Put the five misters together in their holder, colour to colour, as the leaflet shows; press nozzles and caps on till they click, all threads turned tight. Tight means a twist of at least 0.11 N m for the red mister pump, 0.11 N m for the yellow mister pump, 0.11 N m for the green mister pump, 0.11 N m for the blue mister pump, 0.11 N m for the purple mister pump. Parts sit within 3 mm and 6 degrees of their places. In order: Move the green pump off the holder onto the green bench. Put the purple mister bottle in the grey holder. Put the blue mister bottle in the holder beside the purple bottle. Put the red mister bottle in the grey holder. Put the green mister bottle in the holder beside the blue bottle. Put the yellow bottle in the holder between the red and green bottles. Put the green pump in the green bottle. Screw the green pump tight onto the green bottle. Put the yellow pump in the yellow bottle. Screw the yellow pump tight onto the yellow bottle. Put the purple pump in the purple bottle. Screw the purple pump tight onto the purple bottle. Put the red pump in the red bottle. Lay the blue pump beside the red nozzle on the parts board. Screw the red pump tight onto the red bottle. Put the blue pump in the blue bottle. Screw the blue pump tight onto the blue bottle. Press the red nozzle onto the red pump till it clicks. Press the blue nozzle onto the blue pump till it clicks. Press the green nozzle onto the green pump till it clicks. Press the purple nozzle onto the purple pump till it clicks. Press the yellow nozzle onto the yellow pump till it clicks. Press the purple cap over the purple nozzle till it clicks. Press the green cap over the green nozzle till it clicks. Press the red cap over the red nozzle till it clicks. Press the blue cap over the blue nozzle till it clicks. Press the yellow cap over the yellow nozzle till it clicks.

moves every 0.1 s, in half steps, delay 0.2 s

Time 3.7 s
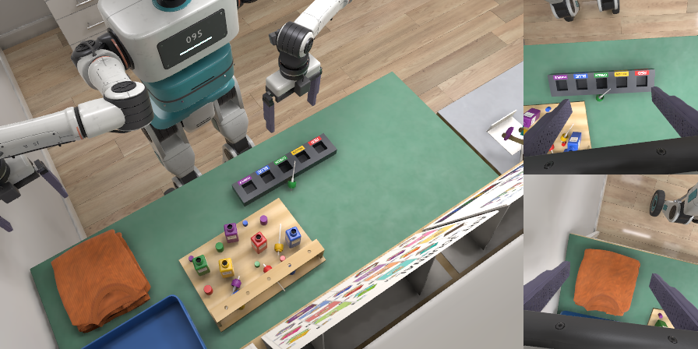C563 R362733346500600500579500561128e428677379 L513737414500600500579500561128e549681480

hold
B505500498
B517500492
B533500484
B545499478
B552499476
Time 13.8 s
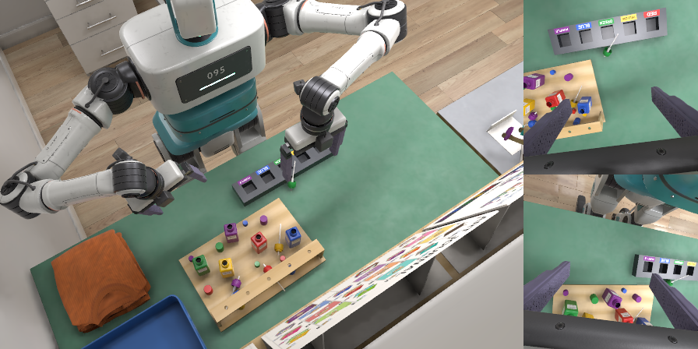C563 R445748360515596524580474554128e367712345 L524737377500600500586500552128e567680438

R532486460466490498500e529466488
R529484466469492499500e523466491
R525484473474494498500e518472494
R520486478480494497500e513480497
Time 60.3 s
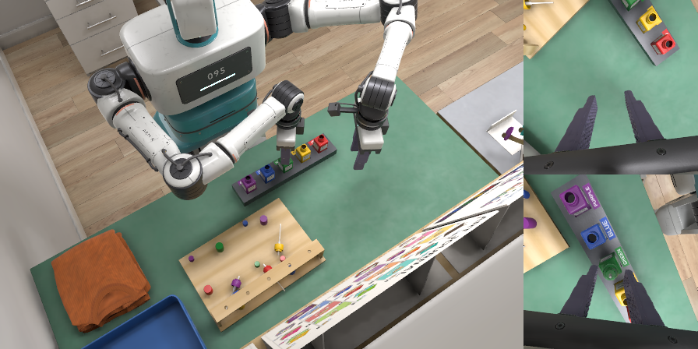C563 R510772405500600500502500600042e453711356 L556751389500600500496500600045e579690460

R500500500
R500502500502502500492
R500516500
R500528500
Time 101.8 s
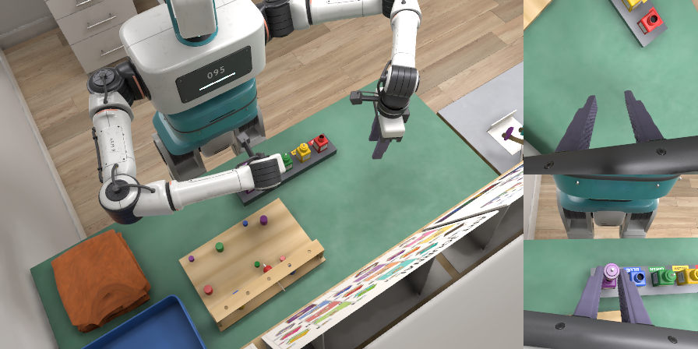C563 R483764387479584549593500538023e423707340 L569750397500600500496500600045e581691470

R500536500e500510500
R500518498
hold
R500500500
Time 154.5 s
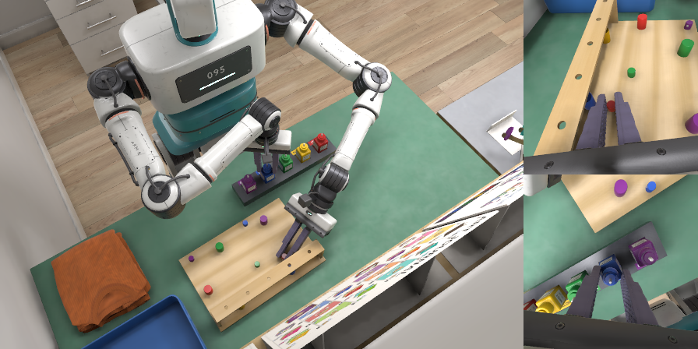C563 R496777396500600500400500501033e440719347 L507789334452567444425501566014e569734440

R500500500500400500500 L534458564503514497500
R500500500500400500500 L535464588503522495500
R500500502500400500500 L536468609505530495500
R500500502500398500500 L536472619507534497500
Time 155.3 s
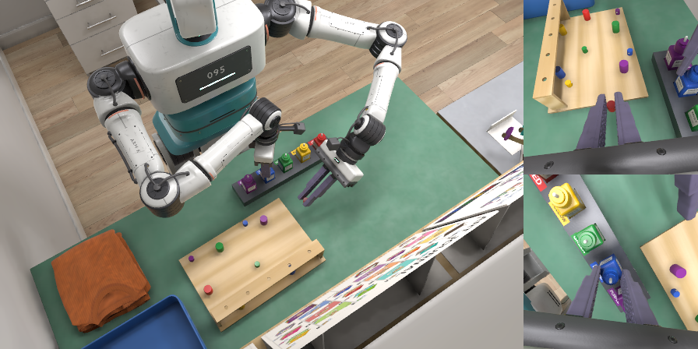C563 R496777396500600500507500400033e440715347 L523773376440572466452502588014e581724472

R500500500500400500500 L538470620503536505500
R500500500502400500500 L540468620501536506500
R500500500502400500500 L538468618501534506500
R500500500500400500500 L528476607501530506500
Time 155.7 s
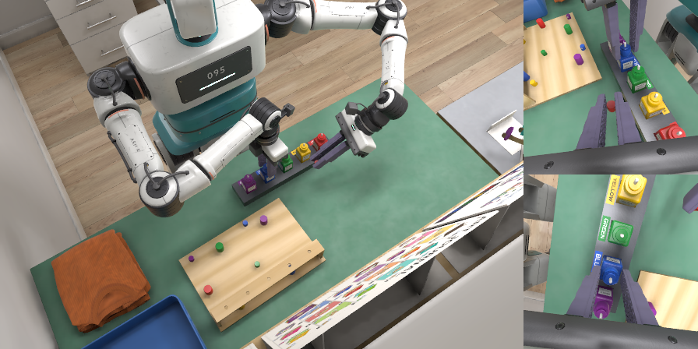C563 R496777396500600500575500434033e440714347 L532767402431570483476501597014e581718489

R500500500498400500500 L518486590501526506500
R500500500500400500500 L503500556501518506500
R500500500500400500500 L493508523501510504500
R500500498500400500500 L492508506
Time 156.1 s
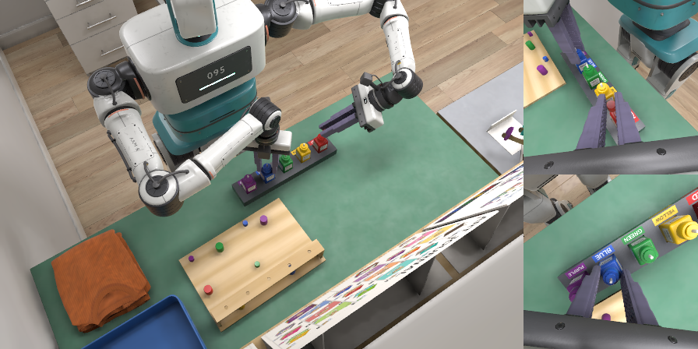C563 R496777396500600500600500505033e440713347 L536763421426567495494501600014e579715499

R500500500500400500500 L498502501500502500500
R500500500500400500500 L500500500
R500500500500400500500
R500500500500400500500
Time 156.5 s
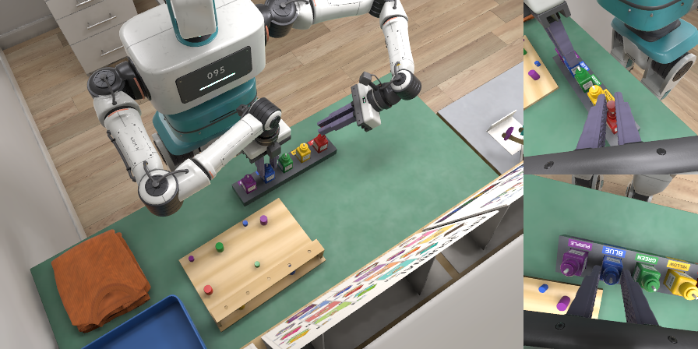C563 R496777396500600500568500573033e440712347 L535764422426567497496500600014e579715499

R500500500500406500467
R500500500500442500500
hold
R500500500500498500500
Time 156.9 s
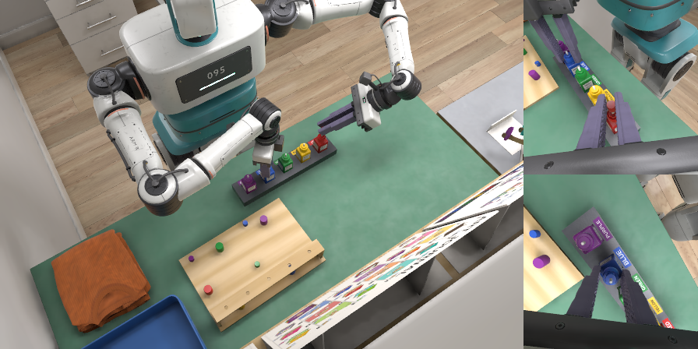C563 R496777396500600500513500599033e440712347 L535764422426567497496500600014e579715499

hold
hold
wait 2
R500500500500544500500
R500500500500588500500
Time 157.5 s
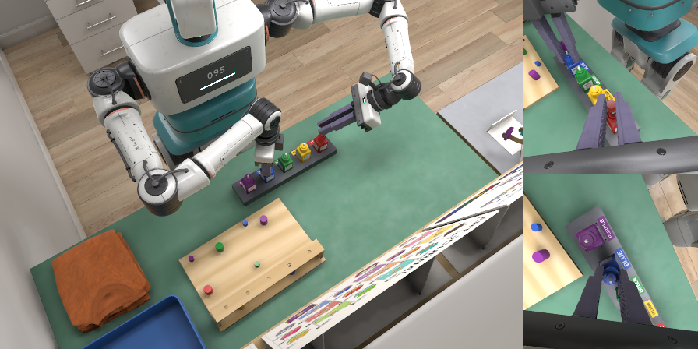C563 R496777396500600500510500599023e440712347 L535764422426567497496500600014e579715499

R500500500500602500500
R500500500500604500500
R500500500500604500500
R500500500500604500500
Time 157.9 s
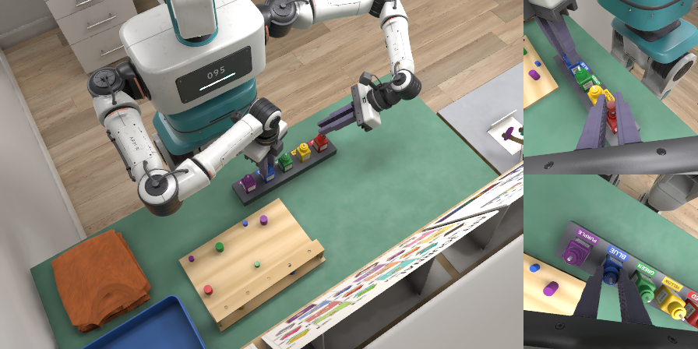C563 R496777396500600500574500567023e440712347 L535764422426567497496500600014e579715499

R500500500500604500500
R500500500500604500500
R500500500500604500500
R500500500500604500500
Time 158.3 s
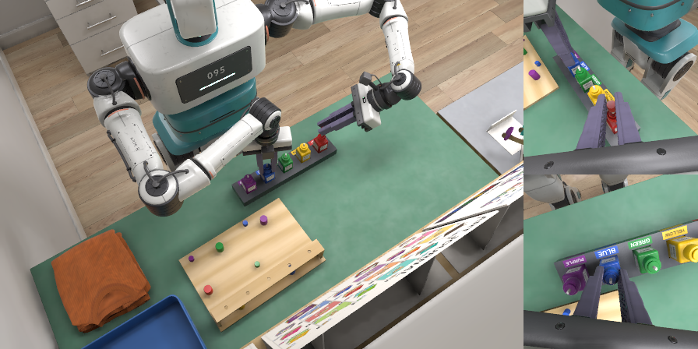C563 R496777396500600500600500493023e440713347 L535764422426567497496500600014e579715499

R500500500500604500500
R500500500500604500500
R500500500500602500500
R500500500500602500500
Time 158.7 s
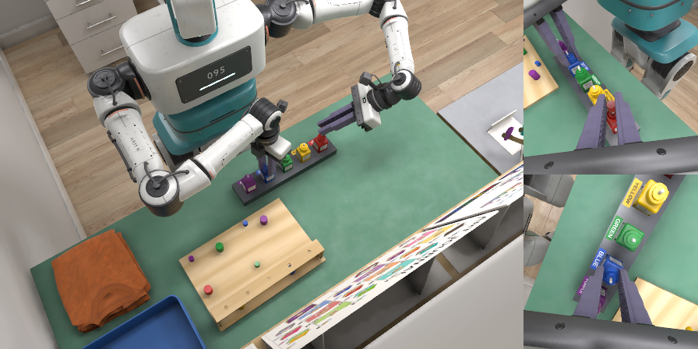C563 R496777396500600500564500423023e440714347 L535764422426567497496500600014e579715499

R500500500500604500500
R500500500500604500500
R500500500500604500500
R500500500500604500500e496516499
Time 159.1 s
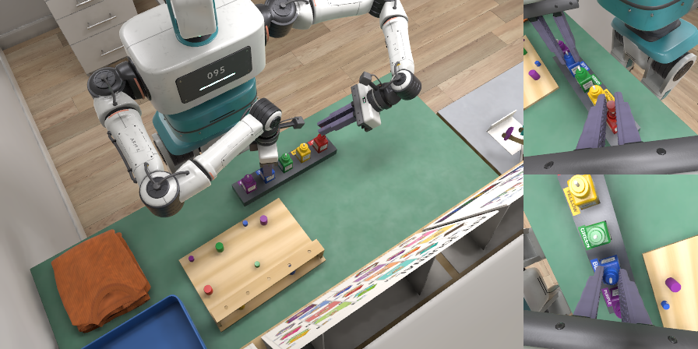C563 R496778396500600500491500400023e440715347 L535764422426567497496500600014e579715499

R500500500500604500500
R500500500500604500500
R500500500500604500500
R500500500500604500500
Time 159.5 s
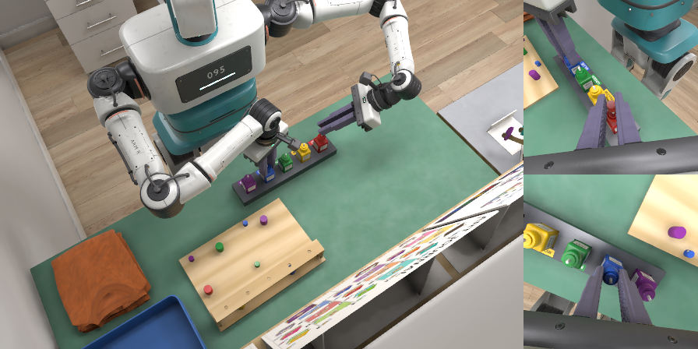C563 R496778396500600500422500438023e440718347 L535764422426567497496500600014e579715499

R500500500500604500500
R500500500500598502500
R500500500500562502500
R500500500500524500500
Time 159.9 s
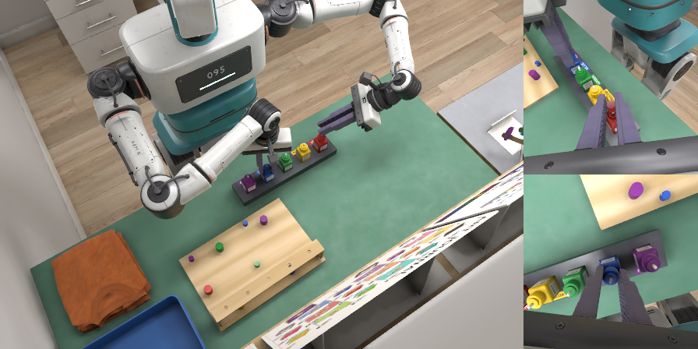C563 R496778396500600500400500509024e440719347 L535764422426567497496500600014e579715499

hold
hold
R500500498500514500500
R500500498500524500500
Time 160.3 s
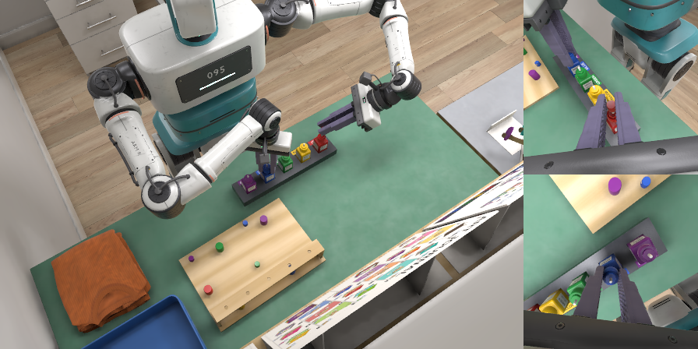C563 R496778396500600500402500518023e440719347 L535764422426567497496500600014e579715499

R500500500500520500500
hold
hold
R500500500500502500512
